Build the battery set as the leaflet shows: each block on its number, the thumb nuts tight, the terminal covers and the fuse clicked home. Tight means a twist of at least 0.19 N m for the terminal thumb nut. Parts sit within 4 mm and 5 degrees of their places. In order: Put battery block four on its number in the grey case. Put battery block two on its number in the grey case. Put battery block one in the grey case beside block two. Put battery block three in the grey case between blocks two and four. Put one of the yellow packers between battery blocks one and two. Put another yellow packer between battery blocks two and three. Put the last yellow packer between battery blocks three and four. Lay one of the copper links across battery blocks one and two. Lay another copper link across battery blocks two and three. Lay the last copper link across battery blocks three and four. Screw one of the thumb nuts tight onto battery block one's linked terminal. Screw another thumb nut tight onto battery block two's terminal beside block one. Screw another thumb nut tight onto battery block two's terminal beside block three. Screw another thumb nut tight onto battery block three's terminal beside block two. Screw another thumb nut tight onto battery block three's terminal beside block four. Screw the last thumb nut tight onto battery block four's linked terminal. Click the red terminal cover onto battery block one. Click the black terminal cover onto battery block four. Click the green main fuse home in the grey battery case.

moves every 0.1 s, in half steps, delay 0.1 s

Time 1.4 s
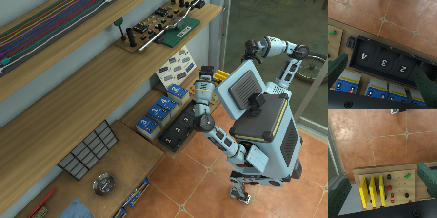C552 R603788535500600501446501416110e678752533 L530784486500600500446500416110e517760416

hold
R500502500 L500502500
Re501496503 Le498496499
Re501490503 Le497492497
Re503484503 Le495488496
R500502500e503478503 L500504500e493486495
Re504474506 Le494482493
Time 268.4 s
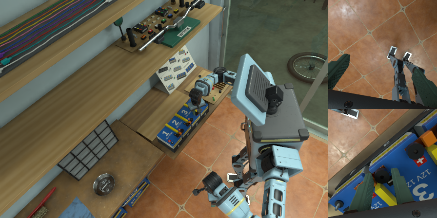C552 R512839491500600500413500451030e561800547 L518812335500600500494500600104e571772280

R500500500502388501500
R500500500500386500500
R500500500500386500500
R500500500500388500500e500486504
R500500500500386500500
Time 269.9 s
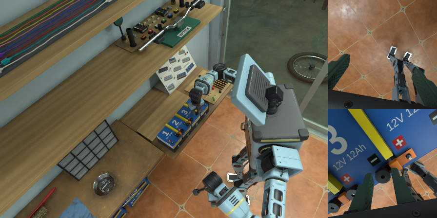C552 R511839491500600500583500555030e561793549 L518812335500600500494500600104e571772280

R500500500500388500500
R500500500500396500500e499488502
R500500500500434500500
R500500500500476500470
hold
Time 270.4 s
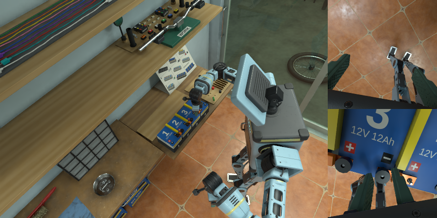C552 R511839491500600500516500599029e561791550 L518812335500600500494500600104e572772280

hold
hold
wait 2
R500500500500546500500
R500500500500592500500
R500500500500606500500
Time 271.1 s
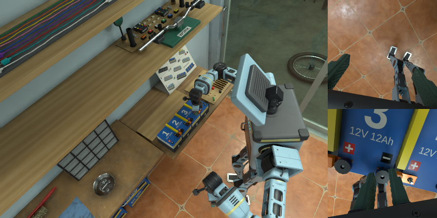C552 R512839491500600500529500596022e561792550 L518812335500600500494500600104e571772280

R500500500500606500500
R500500500500608500500
R500500500500610500500
R500500500500608500500e500502500
R500500500498606499500
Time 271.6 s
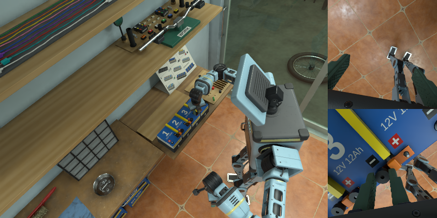C552 R512839491499600500597501526022e561794549 L518812335500600500494500600104e571772280

R498500499498608499500
R498500499501610498500
R498500499500608500500
R498500499498608499500
R498500499498608499500e500502500
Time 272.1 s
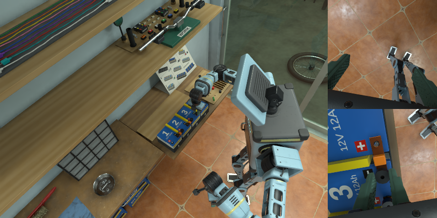C552 R512839491500600500579500439022e561796549 L518812335500600500494500600104e571772280

R498500499500608500500
R498500499498606499500
R498500499498608499500
R498500499498610499500
R497500501498608499500
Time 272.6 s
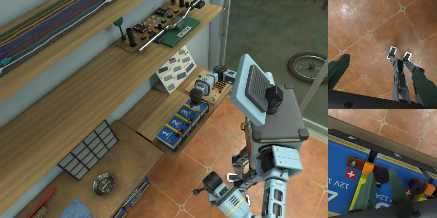C552 R512839491500600500479500402022e561798548 L518812335500600500494500600104e571772280

R497500501500608500500
R497500501500608500500e503504499
R497500501499608502500
R497500501500600500500
R497500501500562500500
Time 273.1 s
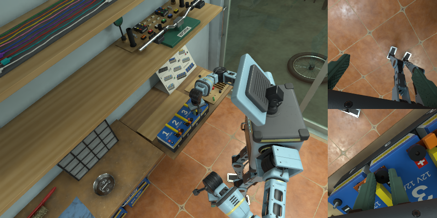C552 R512839491500600500406500466022e561800547 L518812335499600500494500600104e572772280

R497500501499524502500
hold
hold
R499498502500500500510
R499498502499500502508
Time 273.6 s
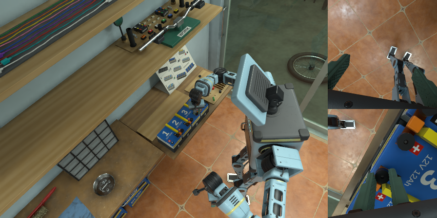C552 R512839491500600500400500494022e561801547 L518812335500600500494500600104e572772280

R500500500499498502500
hold
R500500500500492500500
R500500500500452500500
R500500500500410500500
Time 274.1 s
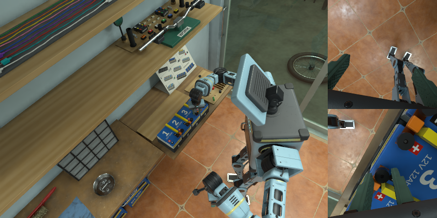C552 R512839491499600500400499492030e561801547 L518812335500600500494500600104e572772280

R500500500502390501500e498486506
R500500500502386501500
R500500500500386500500
R498500499500388500500
R500500500500386500500
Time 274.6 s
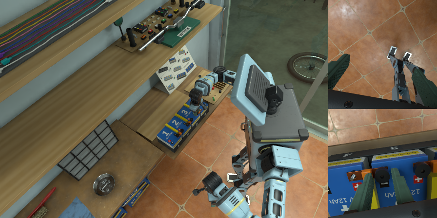C552 R512839491500600500451500413030e561799548 L518812335500600500494500600104e571772280

R500500500500388500500e500486504
R500500500500388500500
R500500500499386502500
R500500500499386502500
R500500500502386501500
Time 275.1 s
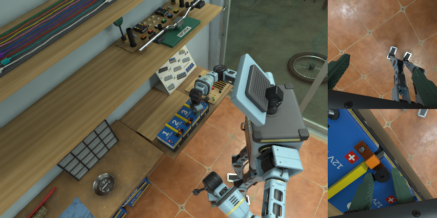C552 R512839491500600500552500415030e561796549 L518812335500600500494500600104e571772280

R500500500502388501500
R500500500500388500500
R500500500500388500500e500486504
R500500500500386500500
R500500500500388500500
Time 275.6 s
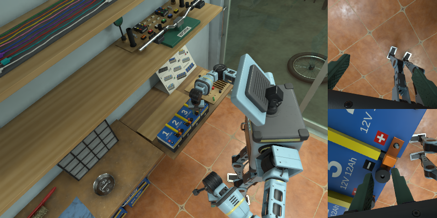C552 R512839491500600500600500506030e561794549 L518812335500600500494500600104e571772280

R500500500499388502500
R500500500499386502500
R500500500500386500500
R500500500502386501500e499488502
R500500500499396502500
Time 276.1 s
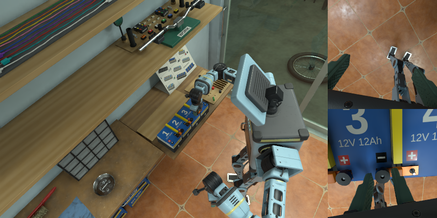C552 R512839491500600500543500590030e561793549 L518812335500600500494500600104e571772280

R500498500500434500500
R502500501500478500470
R500500500
R500500500500500500500
hold
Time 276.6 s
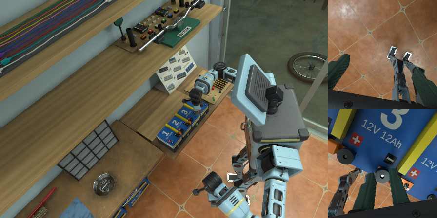C552 R512839491500600500494500600023e561791550 L518812335500600500494500600104e571772280

hold
hold
R500500500500546500500
R500500500500592500500
R500500500500606500500
R500500500500608500500
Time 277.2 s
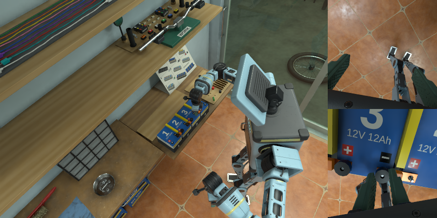C552 R512839491499600500536500593022e561792550 L518812335500600500494500600104e571772280

R500500500498608499500
R500500500498608499500e500500500
R500500500498608499500
R500500500498608499500
R500500500500608500500
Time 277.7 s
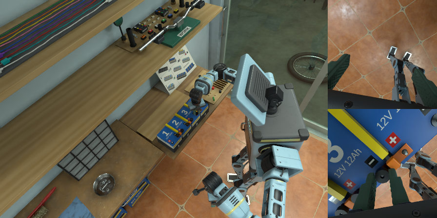C552 R512839491499600500598501518022e561793549 L518812335500600500494500600104e571772280

R500500500500608500500
R500500500498608499500
R498500499498608499500
R498500499499608497500e498502499
R498500499499608497500
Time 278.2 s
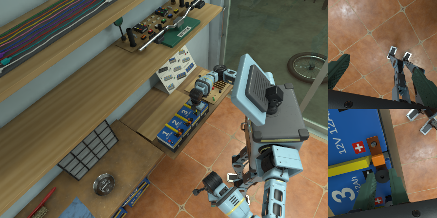C552 R512839491499600500567500426022e561796549 L518812335500600500494500600104e571772280

R500500500500608500500
R500500500500608500500
R498500499498608499500
R498500499498608499500
R498500499498610499500
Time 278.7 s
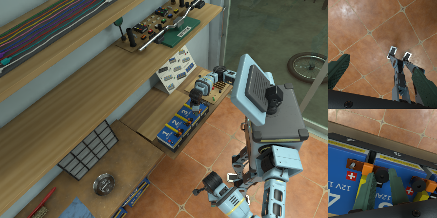C552 R512839491500600500472500404022e561798548 L518812335500600500494500600104e571772280

R498500499498610499500e503504499
R498500499498608499500
R498500499500600500500
R498500499500562500500
R498500499499524502500
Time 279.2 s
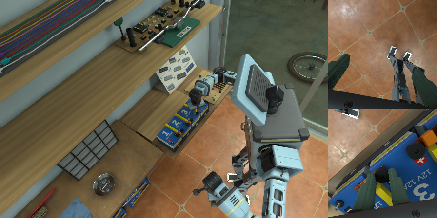C552 R512839491500600500406500467022e561800547 L518812335500600500494500600104e572772280

hold
hold
R498500499500504500510
R498500499500502500508
R500500500
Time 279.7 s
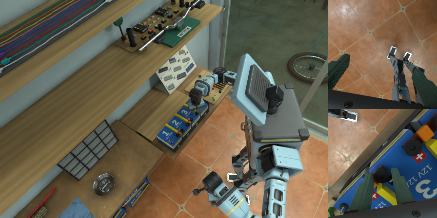C552 R511839491500600500404500472032e561800547 L518812335500600500494500600104e571772280

hold
R501496503
R501476507499498502500e500470511
R503456519500490500506e505454519
R509464553500470500500e532462532
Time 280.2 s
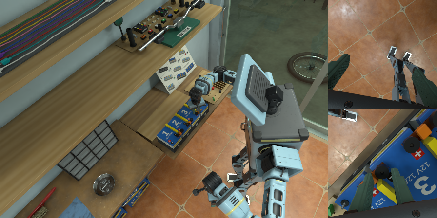C552 R512835492499600500405499470030e561798548 L518812335500600500494500600104e571772280

R513480590500450500500
R517494608500442500500
R516500610500440500500
R515500607500438500500
R515500607500438500500
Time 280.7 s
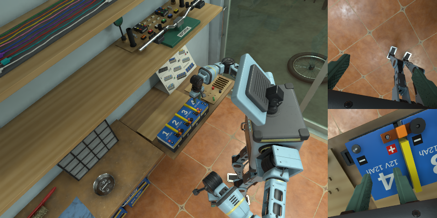C552 R516831518500600500430500429036e576790559 L518812335500600500494500600104e572772280

R517500608500438500500
R517500608502438501500
R517500608502438501500
R514500609500438500500
R515500607500438500500
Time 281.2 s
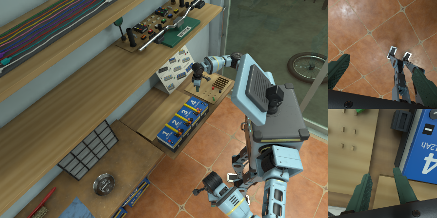C552 R520831547500600500480500402036e593785566 L518812335500600500494500600104e572772280

R515502607501438503500
R515502607501440503500
R515506607502440501500
R515514607502438501500
R514524605502440501500
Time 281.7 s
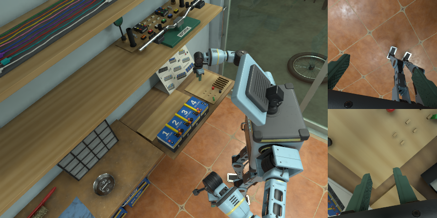C552 R525832577500600499536499407036e601782567 L518812335500600500494500600104e572772280

R513536600502442501500
R513546596502444501500
R511558591502448501500e472512495
R509564584502454501500
R507556563502464501500
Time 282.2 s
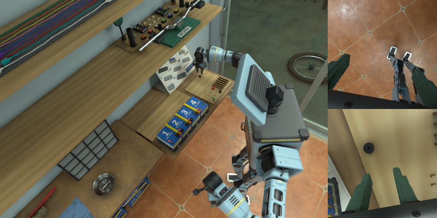C552 R529844604500600499578499437036e597785566 L518812335500600500494500600104e572772280

R504544543502474501500
R501524520502486501500
R500508506
hold
hold
hold
